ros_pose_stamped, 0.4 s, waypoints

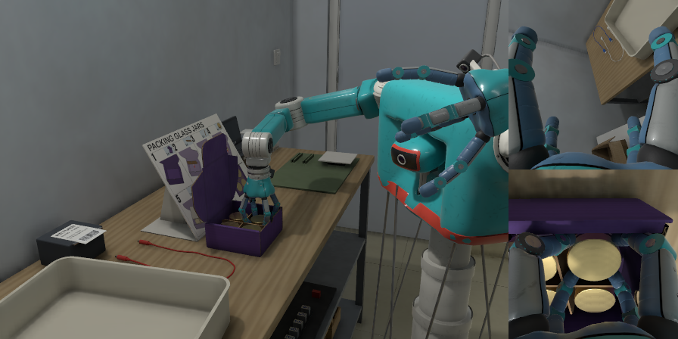R 444 -211 48, 0 1 -100, -22 98 1, 53, tips 0 -33 123, 33 0 124, 0 34 124, -32 0 123. L 367 432 447, 89 -27 -37, -39 -86 -32, 126, tips 0 73 123, 73 0 123, 0 -73 123, -73 0 123. Base. Camera 629 925 584, -14 -94 -32, -99 16 -3
right_pose: {position: {x: 0.4445, y: -0.2107, z: 0.0484}, orientation: {x: -0.110, y: 0.994, z: 0.005, w: 0.001}}
right_gripper: {position: 0.0531}
right_thumb: {thumb_x: 0.0000, thumb_y: -0.0327, thumb_z: 0.1232}
right_index: {index_x: 0.0334, index_y: 0.0000, index_z: 0.1236}
right_middle: {middle_x: 0.0000, middle_y: 0.0338, middle_z: 0.1236}
right_ring: {ring_x: -0.0317, ring_y: 0.0000, ring_z: 0.1233}
left_pose: {position: {x: 0.3674, y: 0.4322, z: 0.4472}, orientation: {x: -0.785, y: 0.261, z: -0.562, w: 0.017}}
left_gripper: {position: 0.1261}
left_thumb: {thumb_x: 0.0000, thumb_y: 0.0727, thumb_z: 0.1231}
left_index: {index_x: 0.0728, index_y: 0.0000, index_z: 0.1231}
left_middle: {middle_x: 0.0000, middle_y: -0.0728, middle_z: 0.1231}
left_ring: {ring_x: -0.0728, ring_y: 0.0000, ring_z: 0.1231}
base: {forward: 0.0000, left: 0.0000, turn_left: 0.000}

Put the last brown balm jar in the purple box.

right_pose: {position: {x: 0.4439, y: -0.2110, z: 0.0545}, orientation: {x: -0.111, y: 0.994, z: 0.002, w: -0.001}}
right_gripper: {position: 0.0552}
right_thumb: {thumb_x: 0.0000, thumb_y: -0.0341, thumb_z: 0.1232}
right_index: {index_x: 0.0358, index_y: 0.0000, index_z: 0.1236}
right_middle: {middle_x: 0.0000, middle_y: 0.0338, middle_z: 0.1234}
right_ring: {ring_x: -0.0342, ring_y: 0.0000, ring_z: 0.1232}
left_pose: {position: {x: 0.3670, y: 0.4320, z: 0.4475}, orientation: {x: -0.784, y: 0.261, z: -0.562, w: 0.017}}
base: {forward: -0.0003, left: 0.0000, turn_left: 0.000}
